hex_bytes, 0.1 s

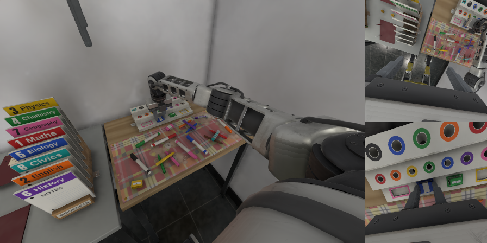R -117 429 547, -7 99 13, 87 0 50, 31. L -220 40 241, 0 100 0, 81 0 58, 110. Base. Head -36 40. Camera 460, 0 64 77, 100 0 0

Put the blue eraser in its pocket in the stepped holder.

8008008008008008009FF800800800800800800000800800800800800
